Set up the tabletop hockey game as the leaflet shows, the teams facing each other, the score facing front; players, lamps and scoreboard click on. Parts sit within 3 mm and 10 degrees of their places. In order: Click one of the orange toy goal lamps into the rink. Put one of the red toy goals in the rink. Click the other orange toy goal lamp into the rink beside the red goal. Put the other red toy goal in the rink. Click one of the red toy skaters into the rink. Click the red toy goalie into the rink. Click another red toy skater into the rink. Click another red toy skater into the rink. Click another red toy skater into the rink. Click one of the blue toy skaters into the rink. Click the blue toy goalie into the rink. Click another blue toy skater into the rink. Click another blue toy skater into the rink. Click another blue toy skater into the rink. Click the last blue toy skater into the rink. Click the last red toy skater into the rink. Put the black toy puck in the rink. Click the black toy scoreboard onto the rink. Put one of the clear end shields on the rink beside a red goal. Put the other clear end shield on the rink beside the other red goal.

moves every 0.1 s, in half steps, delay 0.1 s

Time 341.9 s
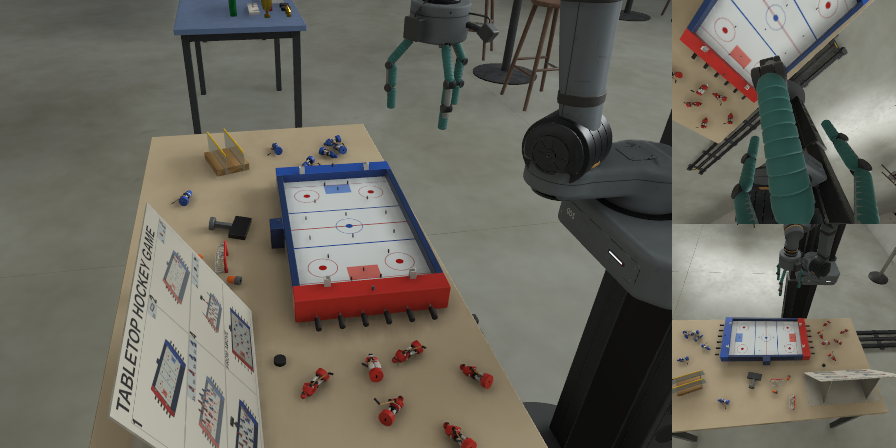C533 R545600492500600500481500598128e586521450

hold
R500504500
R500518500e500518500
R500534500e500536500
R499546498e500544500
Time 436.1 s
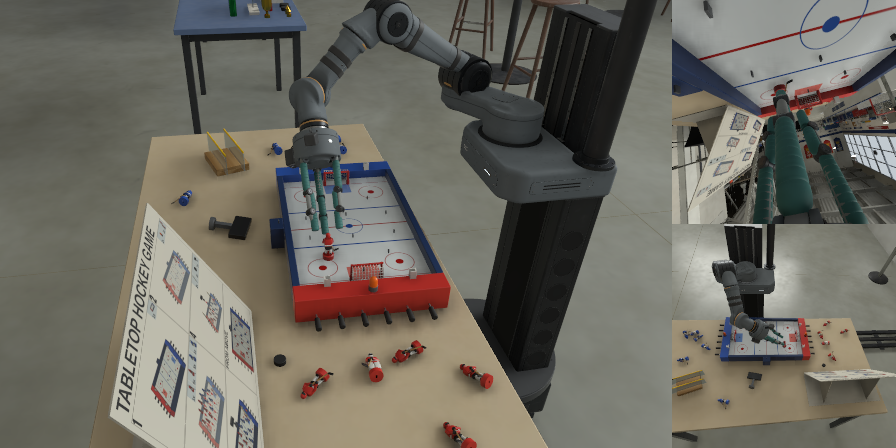C533 R497660492513569429579536549040e530575564

R512426463493476520500
R520440437492472523500
R527456422492472523500
R527472412492472523500
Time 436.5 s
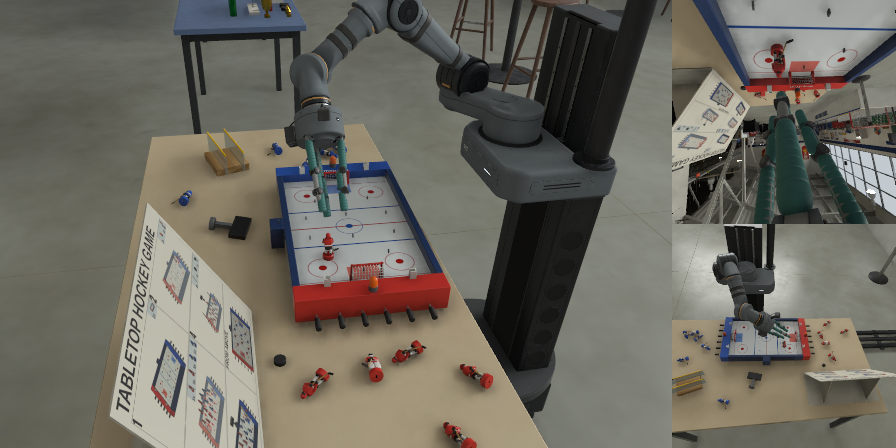C533 R500645482515568429563550560037e534568563

R527484407491474524500
R529498406491474524500
R529506406491474524500
R527516407491474524500e501532442
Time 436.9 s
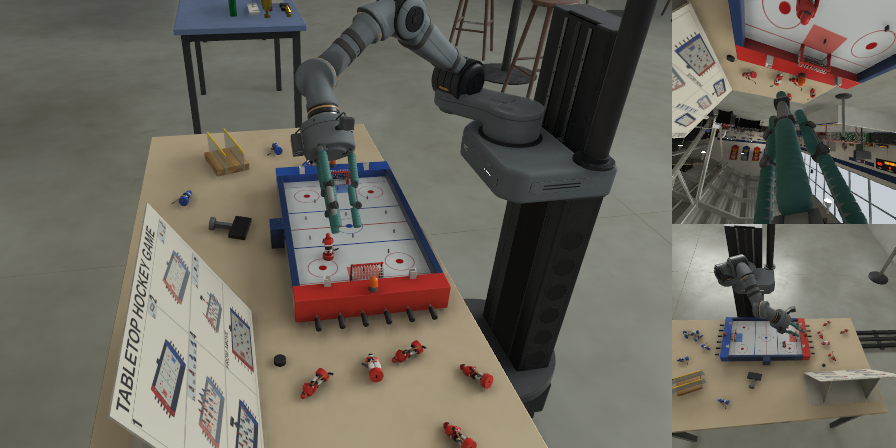C533 R505643462517568429539562568037e535569551

R527524410491474524500e501540442
R527532412491474524500
R525540414491474524500
R524548419491474524500
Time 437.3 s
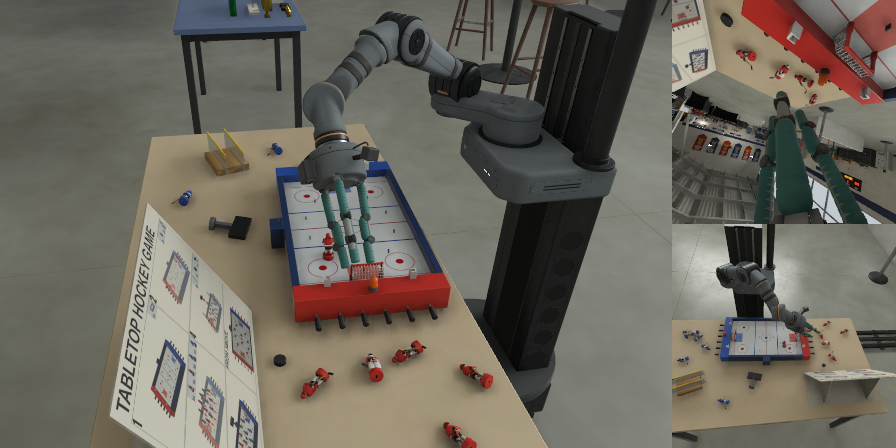C533 R511649442520567429512571570037e534577537

R523558425491474524500
R519564433491478522500
R515572441492482519500
R512564456495488514500
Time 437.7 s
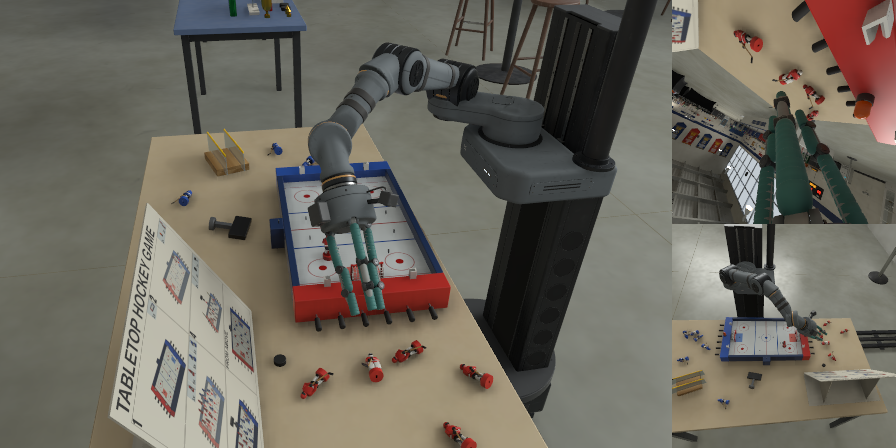C533 R515661425522567430486574566037e532589523

R508550471496494508500
R504528485
R500512497
R498502501
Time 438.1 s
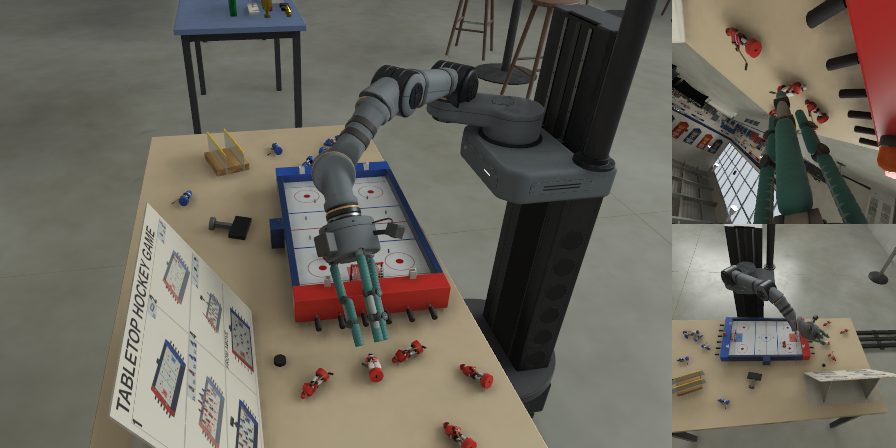C533 R517671420522567429479574564037e532598516

hold
hold
R499512496
R498524491502498499500
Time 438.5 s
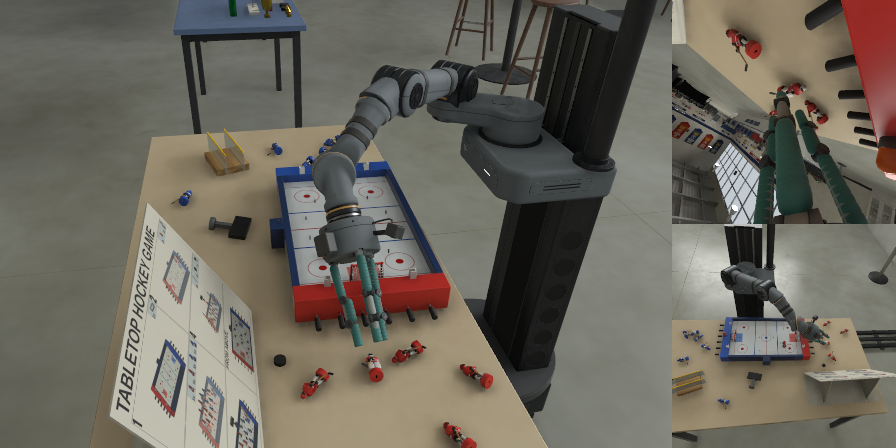C533 R517671420522567429479574564037e532598516

R499532488
R500532490
R503526490
R504520492
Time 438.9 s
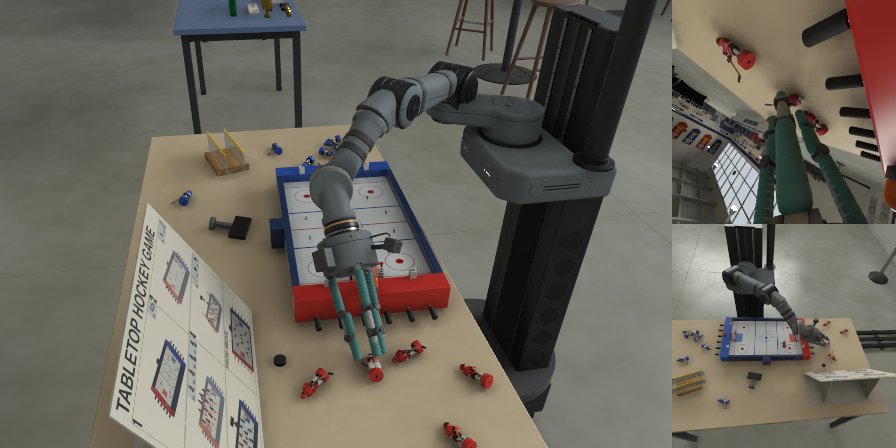C533 R516677417523567430479574564037e531603513

R504514492
R501508494500500500488
R499504496
hold
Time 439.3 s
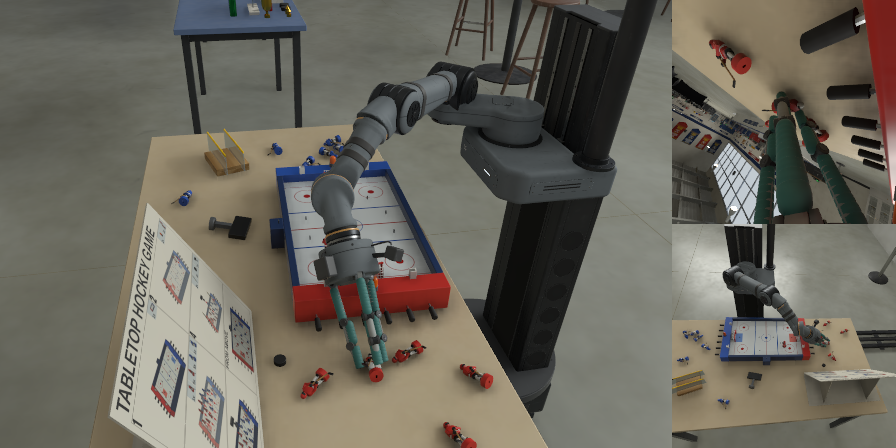C533 R517680416523567430479574564033e531606512

R502502499
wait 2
R502502499500500500505
hold
R502500499
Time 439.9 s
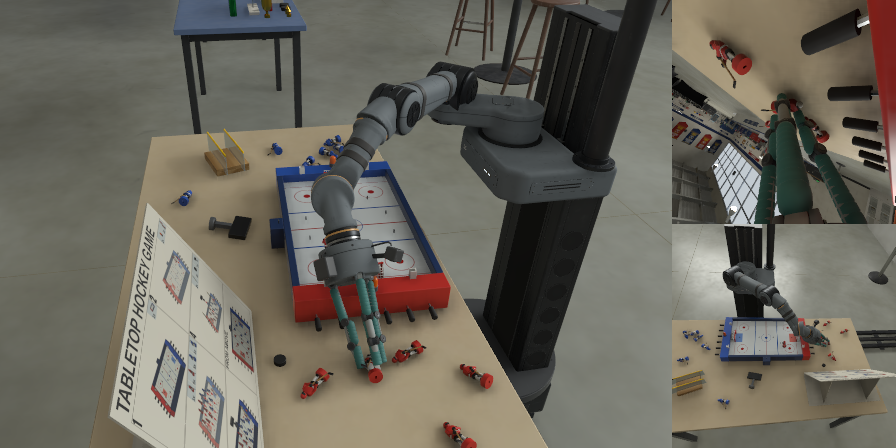C533 R517680416523567430479574564029e531606512

R502486499
R502470499
R498464501
R498472501
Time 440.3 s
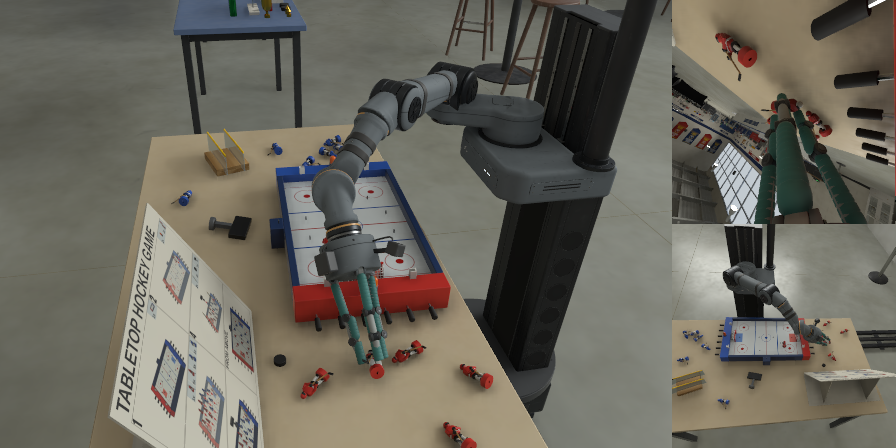C533 R517676415523567430479574564030e531604512

R498486501
hold
hold
R500472503500504497500
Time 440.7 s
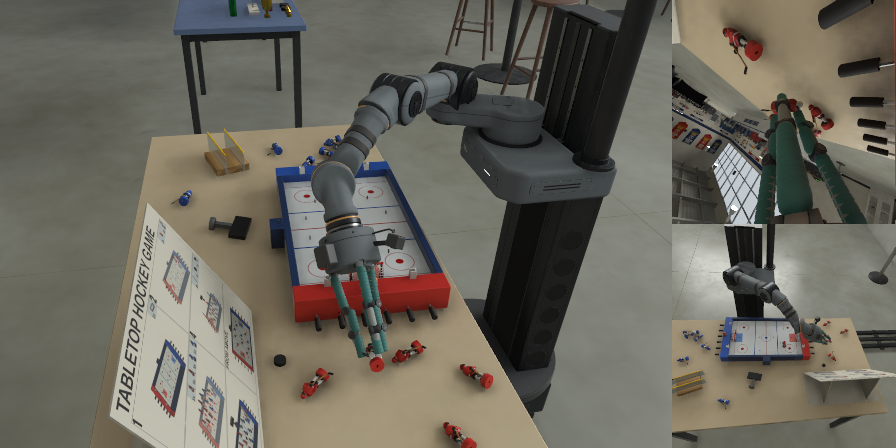C533 R517673416523567430479574564030e531601512

R499446506501508492500
R500444510505512484500
R500458510506516478500
R499466508508520474500
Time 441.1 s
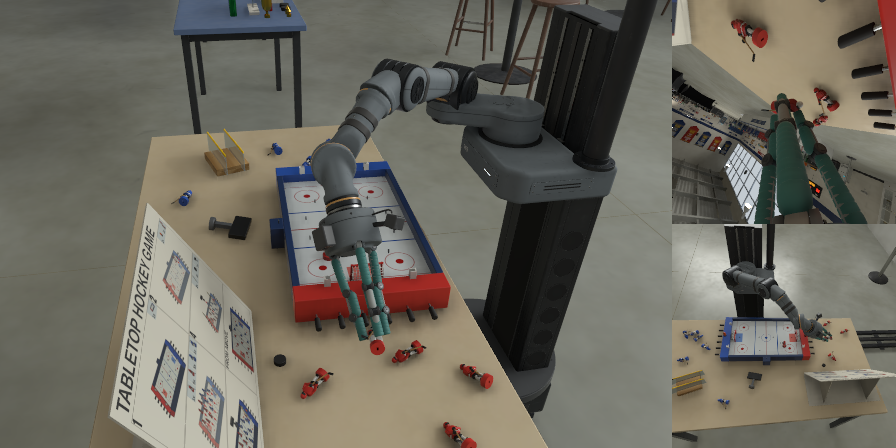C533 R517664417524566429491574566029e532594514

R500468510507522472500
R501470512507522472500
R501472514507520472500
R499474516508520471500
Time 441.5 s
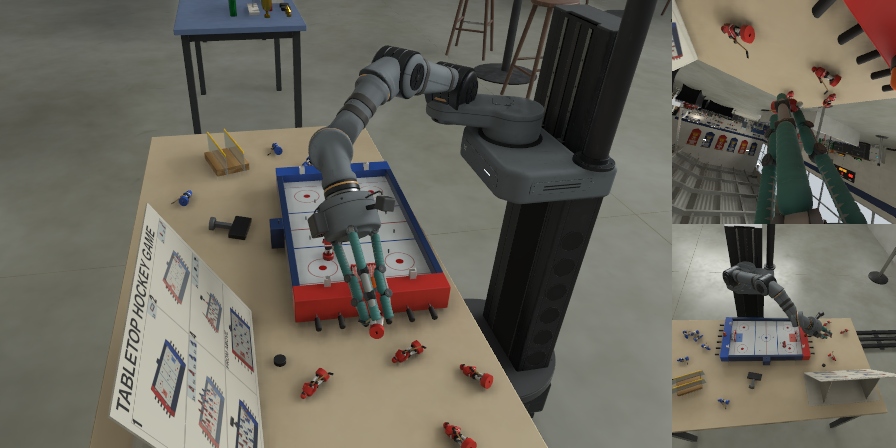C533 R517657420525564428517570569030e532589517

R498474517508522471500
R499476518507522472500
R500476520508522474500e502486523
R500476520508522471500e500486520
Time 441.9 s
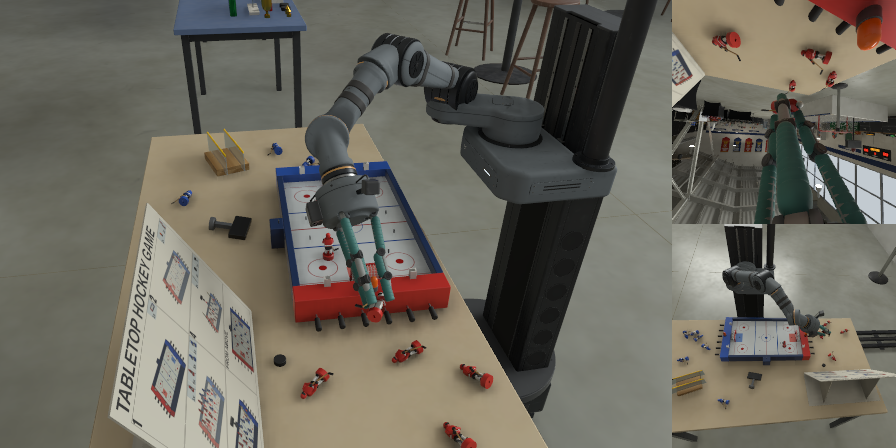C533 R517651423527562426543561567030e531584520

R500478523507522472500
R500480523507520472500
R498480524507520472500
R496482525508522471500
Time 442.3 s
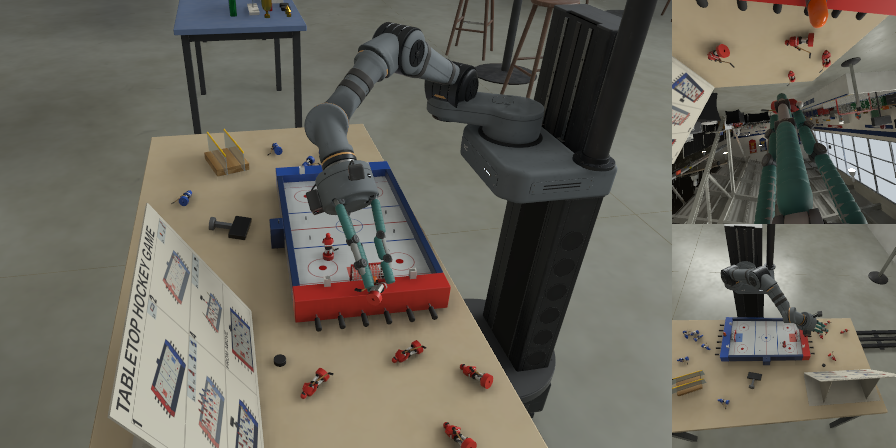C533 R517646428527560425565546560030e532580525

R499484526508522471500
R500484527508520474500
R499486528508520474500
R499488528507522472500
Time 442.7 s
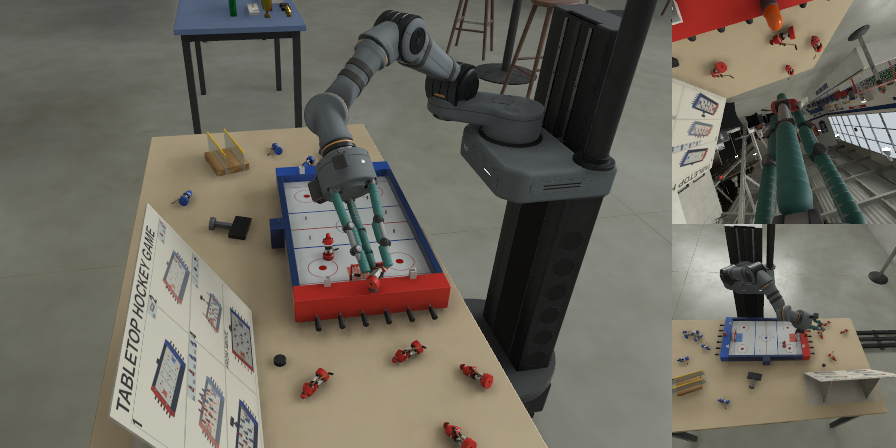C533 R517643434527558423582528549029e533575530

R497490530508522471500
R499490528507522472500
R497492530507522472500
R497494530507522472500
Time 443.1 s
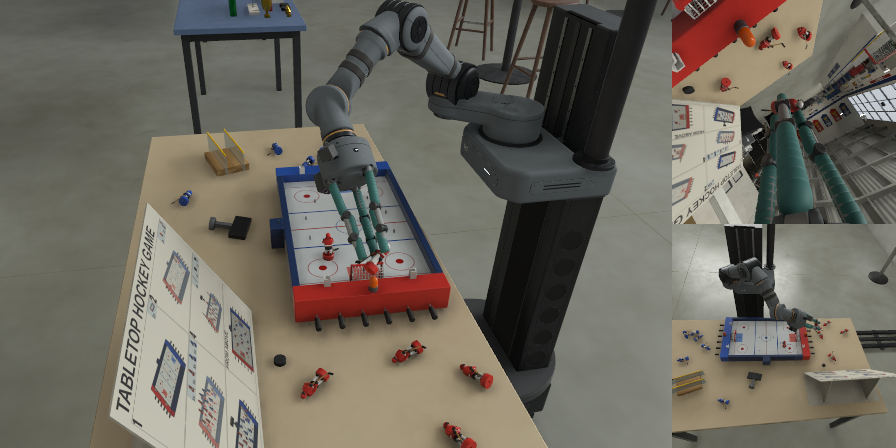C533 R517641441525556421594507534030e534571536

R497494530507522472500
R497496530505522474500
R498498531505522474500
R498500531505524474500
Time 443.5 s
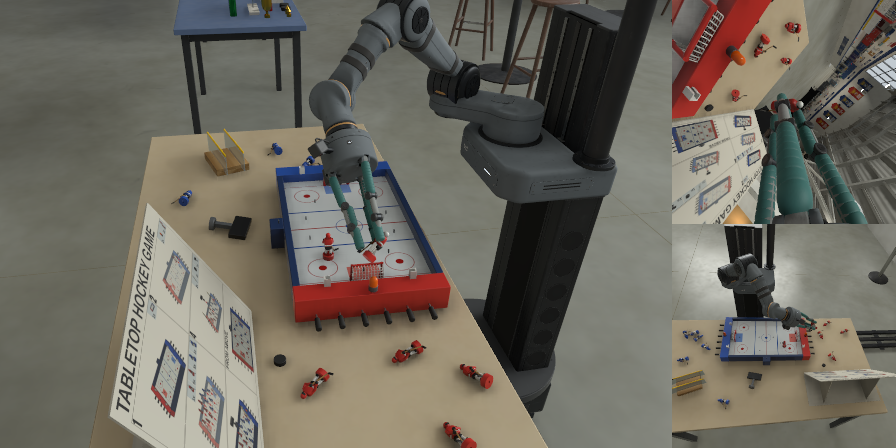C533 R517640447522554419597486517030e535568541

R498502531505524474500
R497502530505522474500
R497504530505522474500
R497506530505524474500
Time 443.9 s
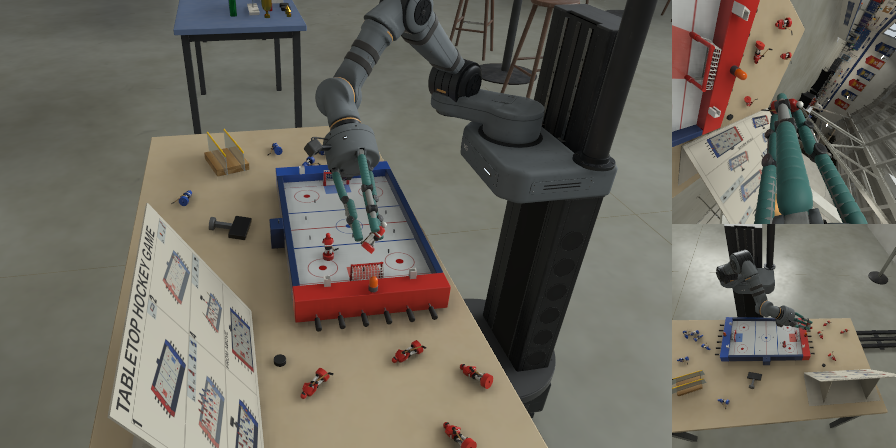C533 R516640454518552416594465499029e537565546

R497506530505524474500
R497508530505524474500
R497510530505524474500
R498512527505524474500
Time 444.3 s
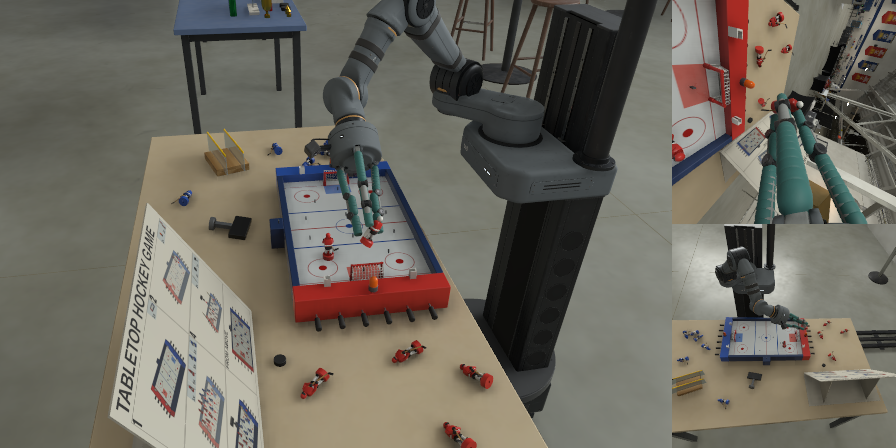C533 R516641461512551415583448480029e539563551

R498514527505524474500
R498516527505524474500
R496518525505524474500
R498520524505524474500e507502512
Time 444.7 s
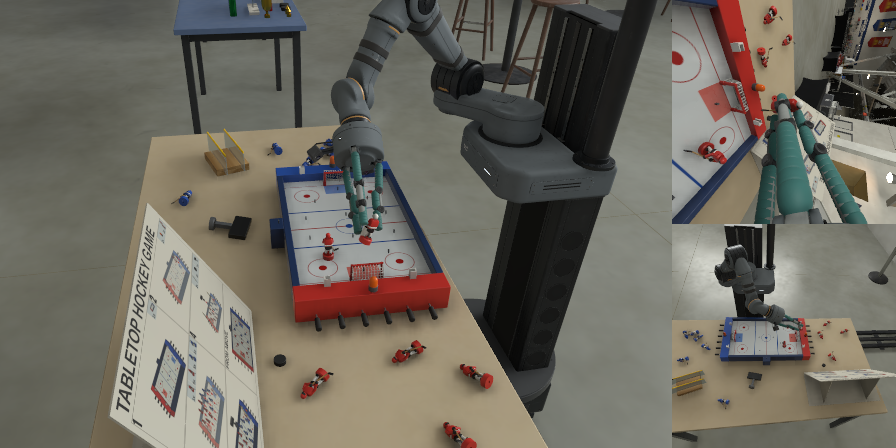C533 R516645467506552415565433465029e540561554

R497522522504524475500
R498522521504524475500
R497524520505524474500
R498526517505522474500
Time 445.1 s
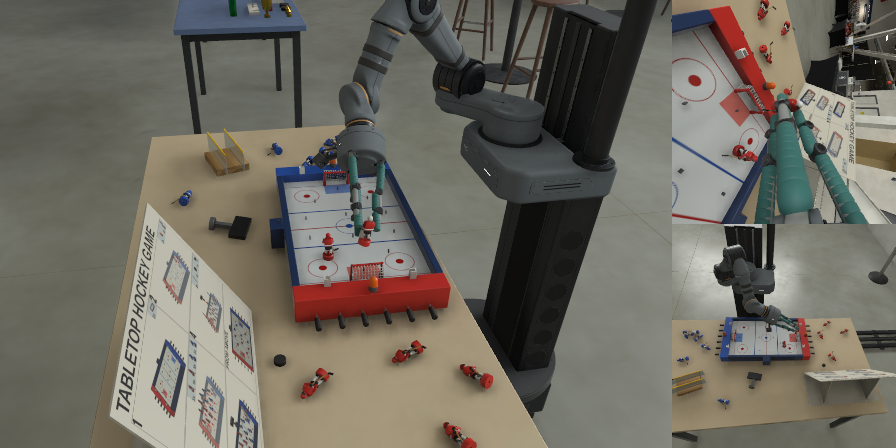C533 R515649472501553415543423453029e541562556

R499530516506522475500
R499538516506520478500
R500546513504516482500
R500552510502510489500
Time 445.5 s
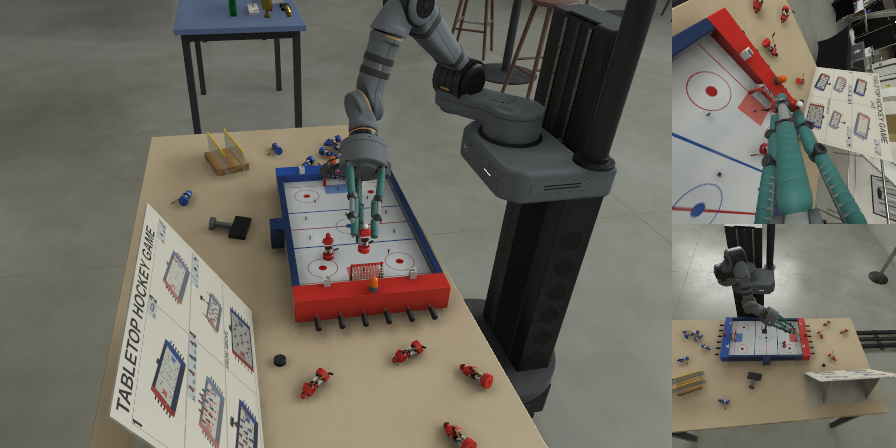C533 R515657475497556417520419445030e540563555

R499550508502506496500
R498534504
R498518501500500500500
R500508500
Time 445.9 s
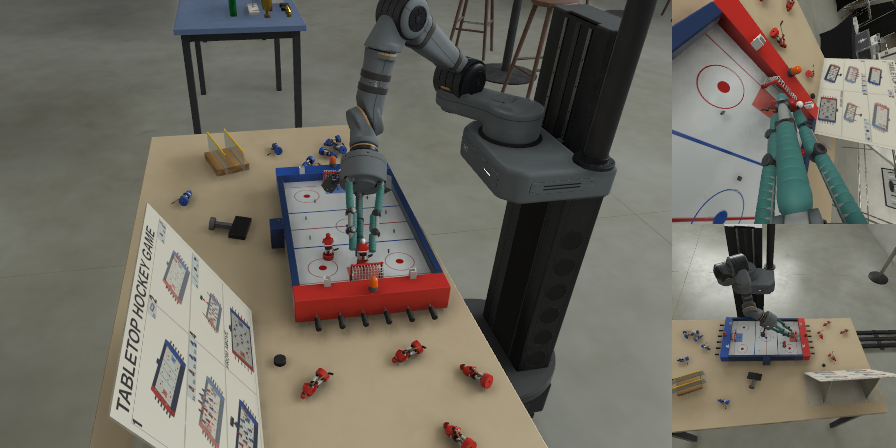C533 R515666476496556417515419444030e536569552

hold
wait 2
R503502500
R506504501501500502500
R504508502
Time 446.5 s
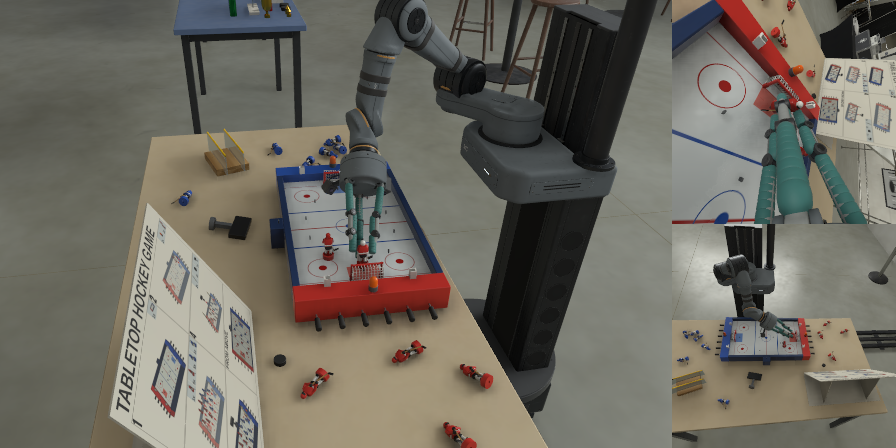C533 R515666477496556417515418444030e536570552

R503510500500500500490
R500510500
R500510500
R500508500
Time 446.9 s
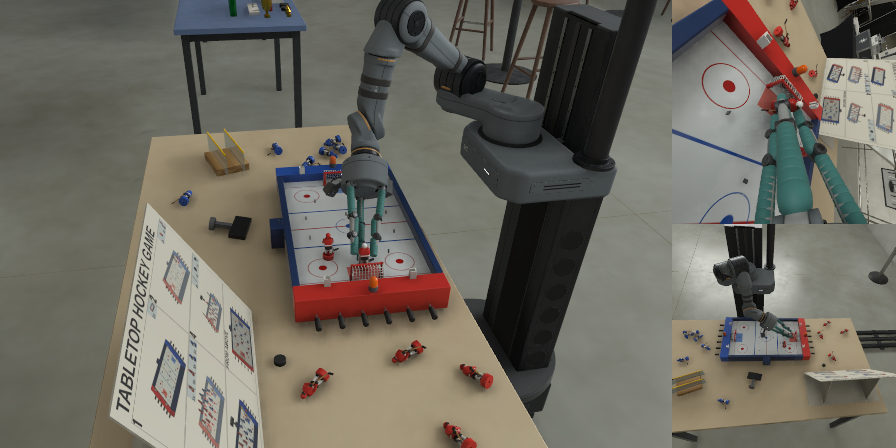C533 R516668477496556417516419444029e536572551

R500506500
R500506500
R500508500
R500512500
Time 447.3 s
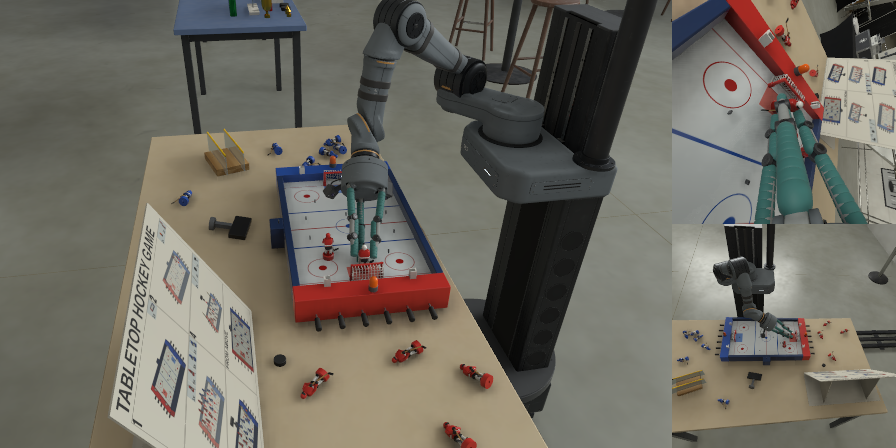C533 R516669477496556417516418444029e535573551

R500514500
R500514500
R500516500
R500520500
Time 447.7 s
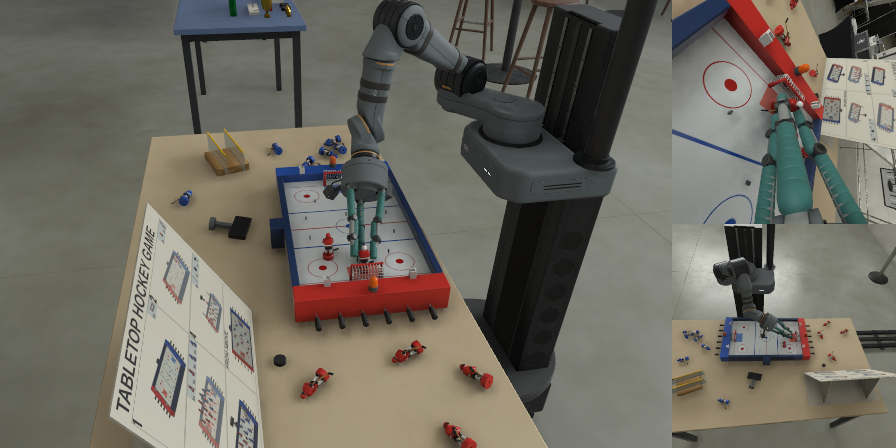C533 R516670477496555417516418445029e535574551

R499502498502500499500
R500502500504500499500
hold
hold
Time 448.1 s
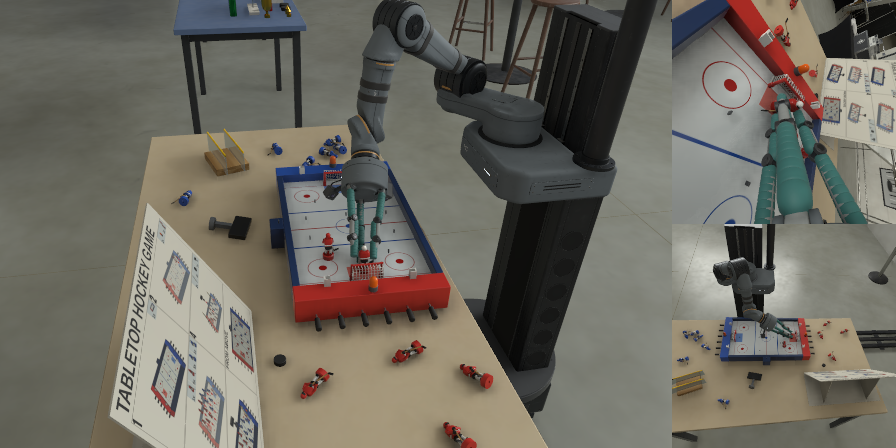C533 R516670476496555417516418445029e535573551

hold
hold
R500502503502500499505
R500500503
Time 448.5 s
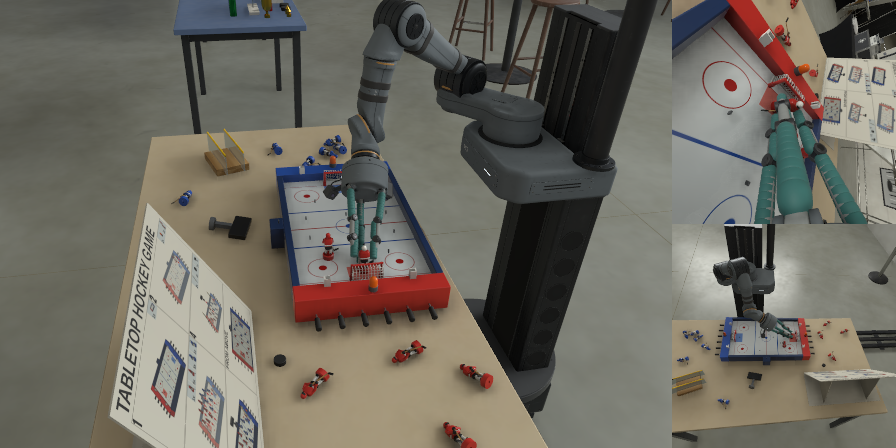C533 R516670476496556417516418445029e535573551

hold
hold
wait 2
R500500503502500499510
hold
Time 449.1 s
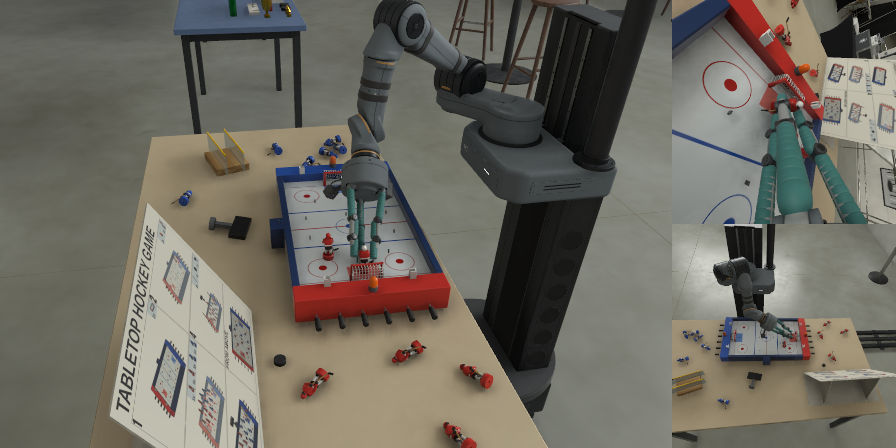C533 R516670476496556417516419444029e535573551

hold
hold
hold
hold
R502492509
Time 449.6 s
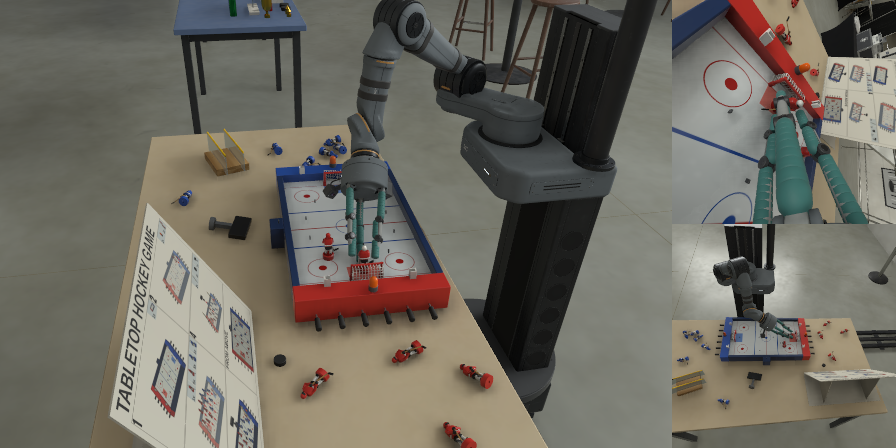C533 R516669477496556418516419444039e535572551

R502480523
R503468530501498504497
R508458527501494512500
R513454508503490518500
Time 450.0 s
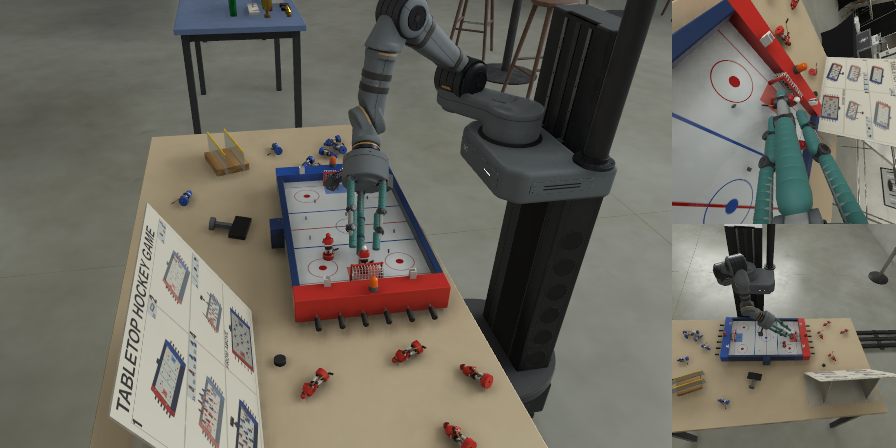C533 R516666481495557418517419443040e537569555

R519454488504486522500
R524462469505484526500
R527470457507482530500
R527478450507482530500
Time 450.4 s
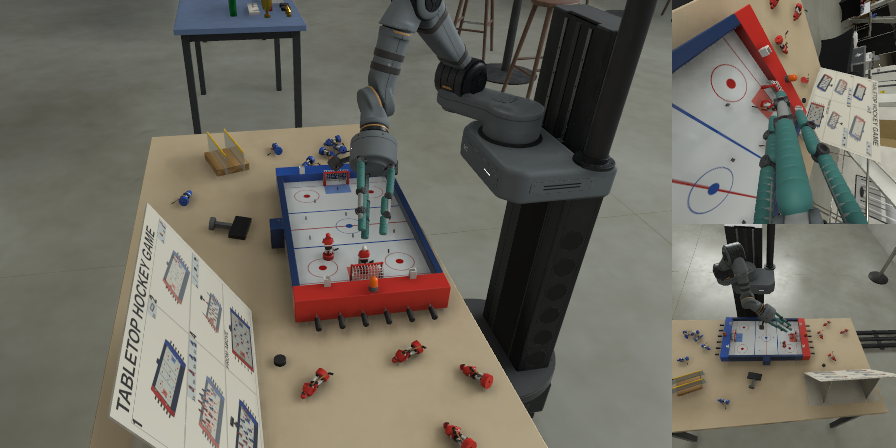C533 R520656479494559419535426443037e545560557

R528482444506484528500
R528488444506484528500
R529492443507482530500
R529496443508480527500
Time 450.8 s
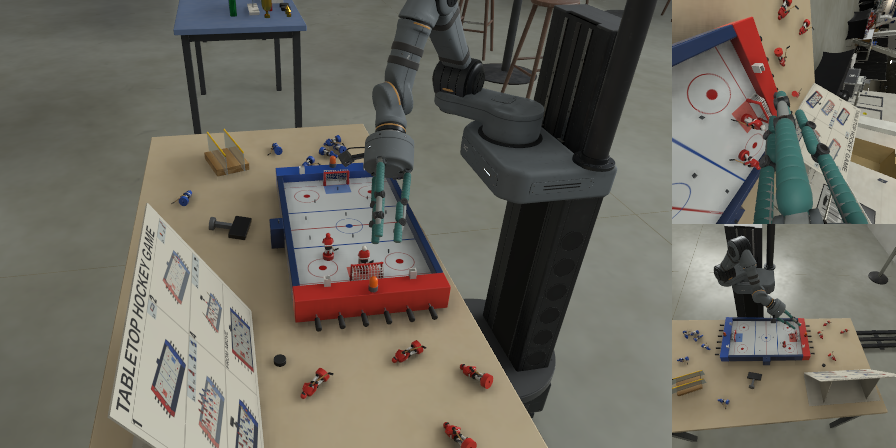C533 R526652467491562422558439445037e552557551

R530498440505478524500
R530502440504474519500
R531504442505470514500
R531506442506468508500
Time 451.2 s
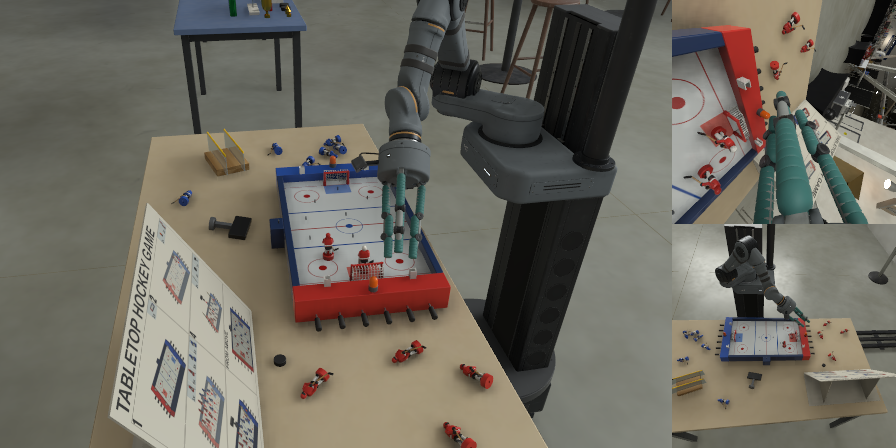C533 R532652454493565424576454454037e555558543

R531508442506468505500
R531510442505466504500
R531512444502466503500
R529516446502466503500
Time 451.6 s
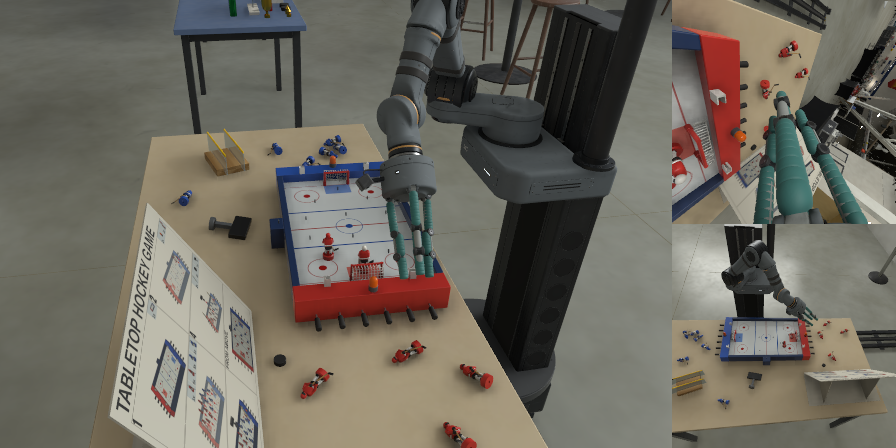C533 R538653441509568428588460473037e550559530

R530516447500466503500
R530520447500466503500
R530524450498466501500
R530528450497466502500
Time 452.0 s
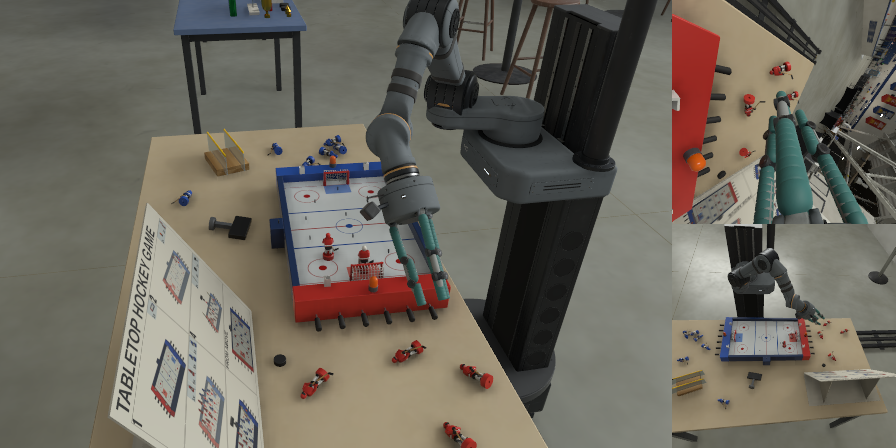C533 R544657429526569433592462497037e545565516

R527532452496466501500
R526536458496468501500
R525540464496472501500
R521538472496480501500
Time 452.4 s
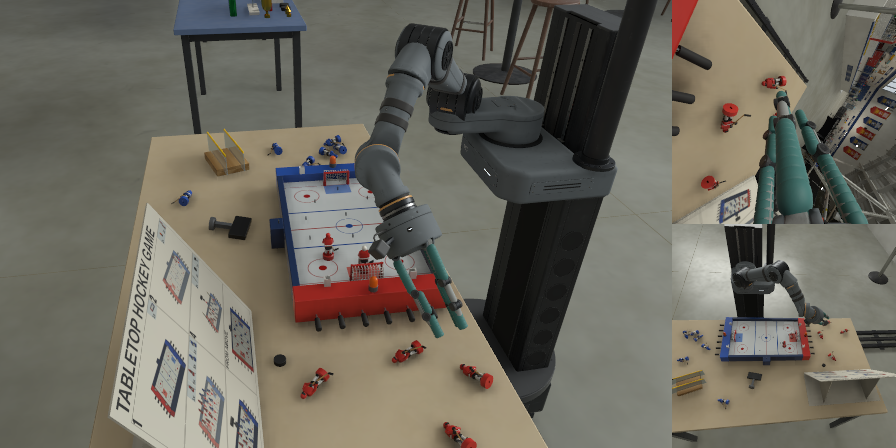C533 R550664418543569441590462522037e541576502

R514530479497488500500
R507518490497494500500
R502508496
hold
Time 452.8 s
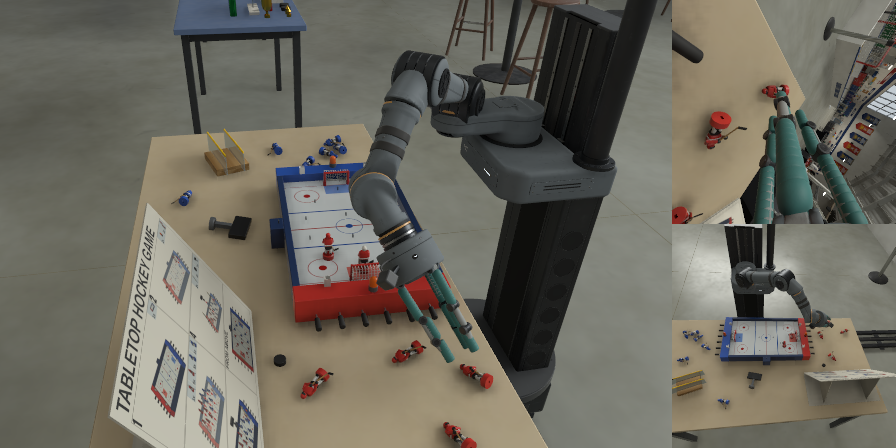C533 R553671414550567445587463533037e540585495

R500500500500500500500
hold
R500500500
R507502500
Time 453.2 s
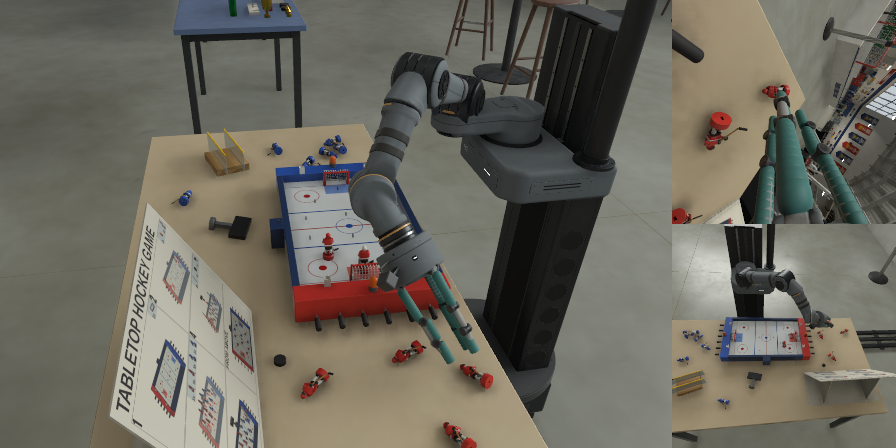C533 R553671413550567445587463533037e539585494

R517510502
R521518502
R519526498
R515530494
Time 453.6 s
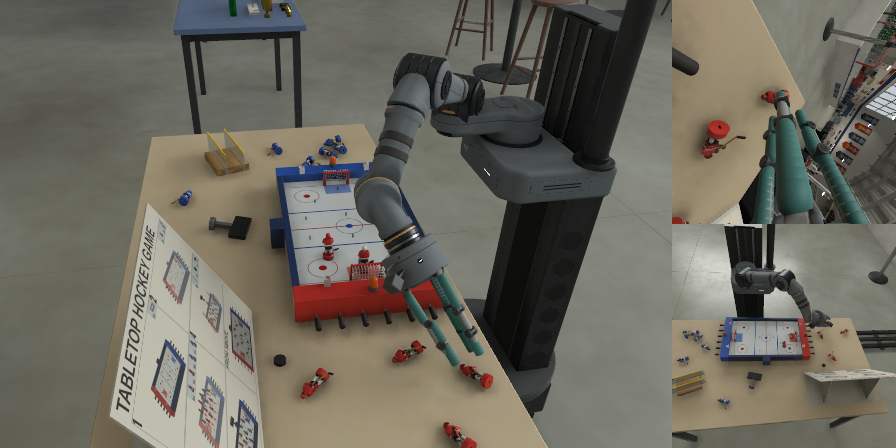C533 R556673414550567445587463533037e541585494

R511528492
R508520491
R506512495
R503506498500500500487
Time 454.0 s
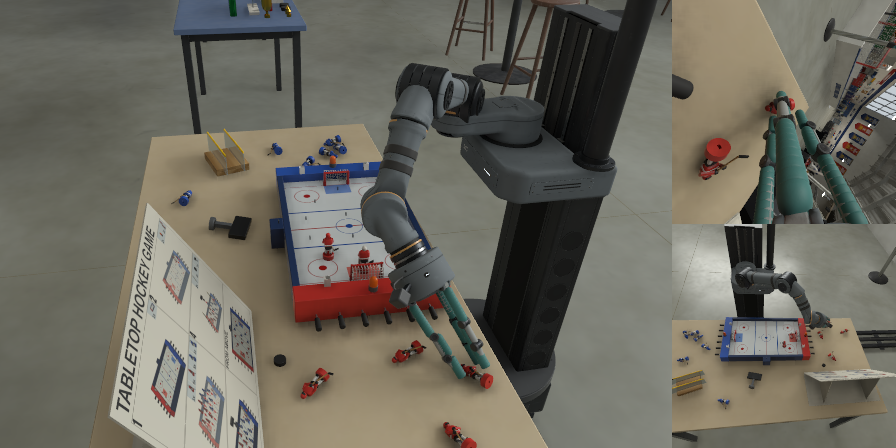C533 R559679412550567445587463533037e542589491

R500502497
R500502497
hold
hold
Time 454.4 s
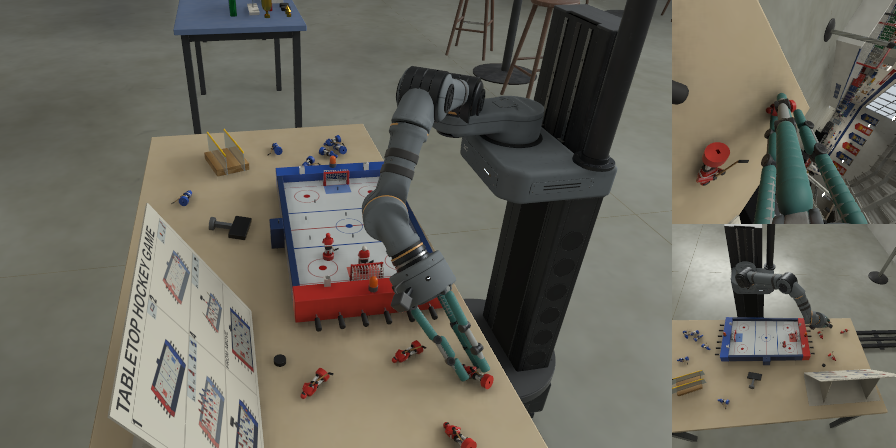C533 R559680411550567445587463533030e542590491

R500500500500500500492
hold
hold
R500492500
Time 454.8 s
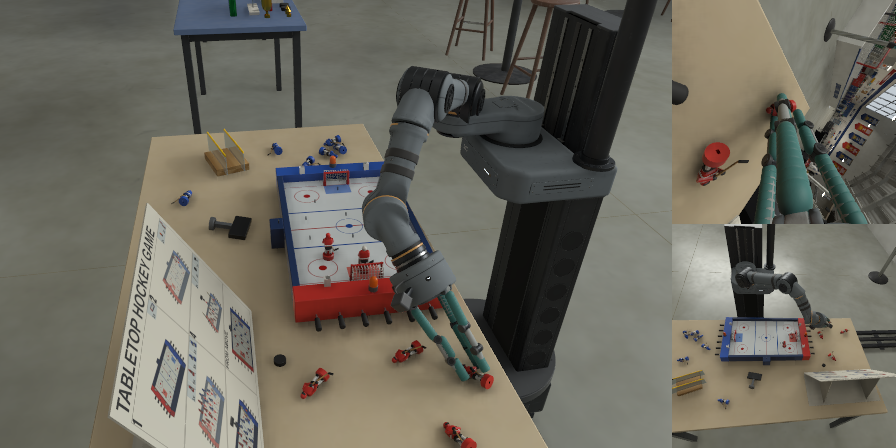C533 R559680411550567445587463533029e542590491

R500476500
R500466500
R501470502
R501480502
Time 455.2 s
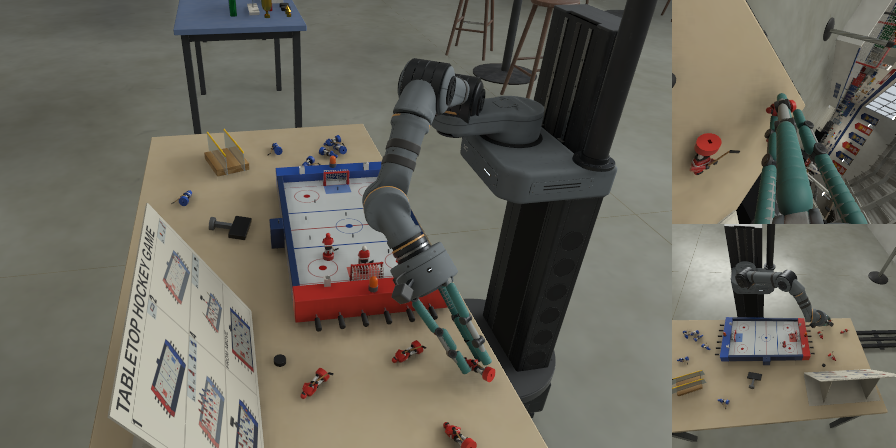C533 R559675411550567445587463533029e542587492

R500492500
hold
hold
R496478508495494506500e500488517
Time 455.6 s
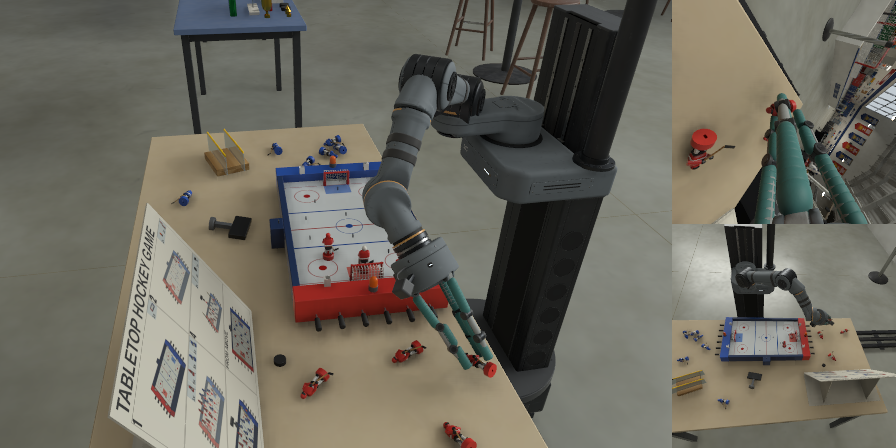C533 R560673411550567445587463533029e543585492

R490458517492488513500
R485452526491484522500
R486458528491480524500
R484464532489478526500
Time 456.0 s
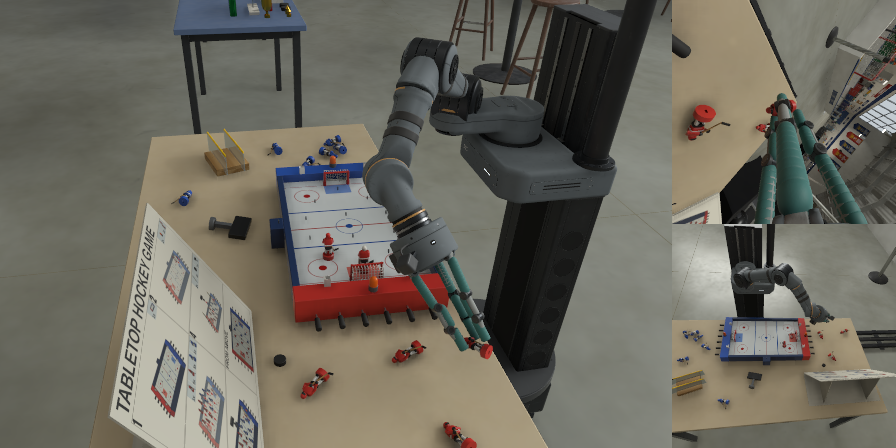C533 R557665416546570446587476543030e544579497

R482468536489476526500
R477472540489476526500
R479476541489478526500
R477480542488478524500
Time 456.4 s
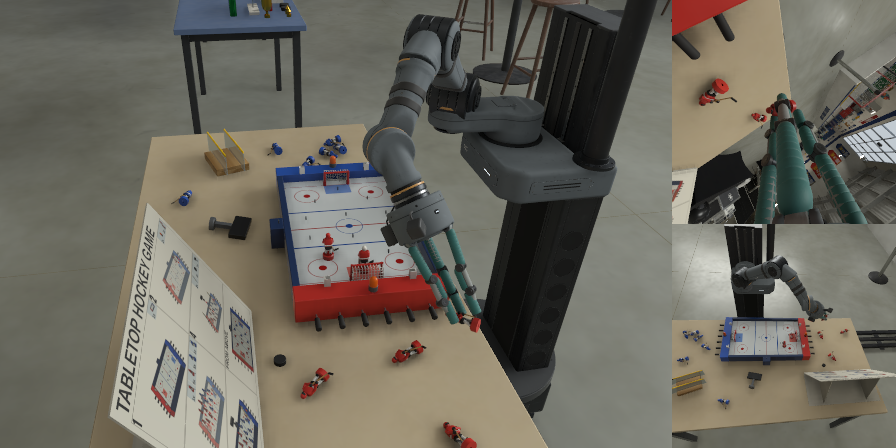C533 R553658424540575447581497558029e545571505

R475482544488478524500
R474484545489478526500
R477486545488478527500
R475486544488478527500
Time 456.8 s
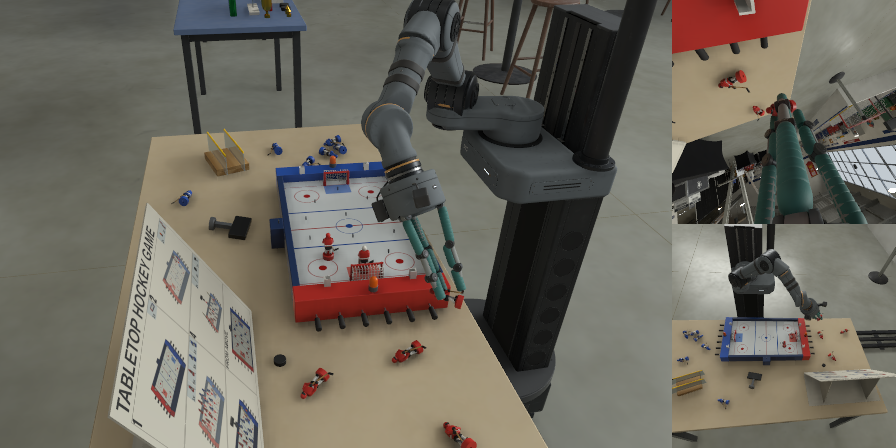C533 R548654434534578447569518570029e546565515

R474488545489478526500
R474490545489478526500
R475492546489478526500
R475492546489478526500
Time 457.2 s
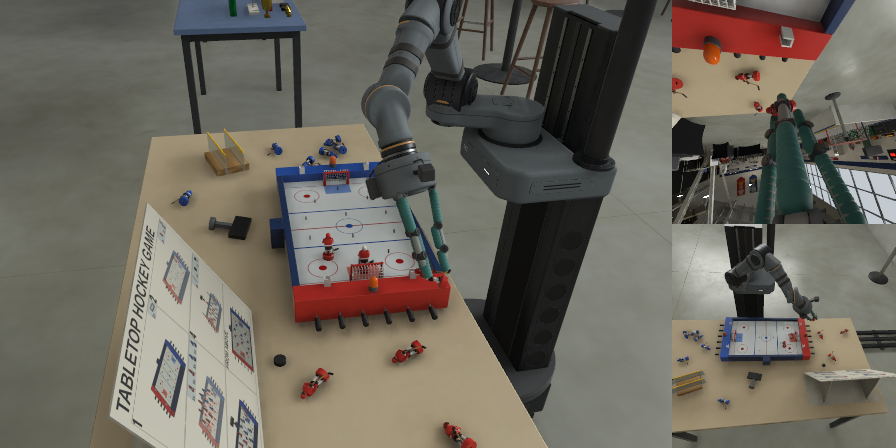C533 R543652444527579445551537578029e547561526

R474492545489478526500
R475494546489478526500
R475494546489478526500
R475496546488478524500
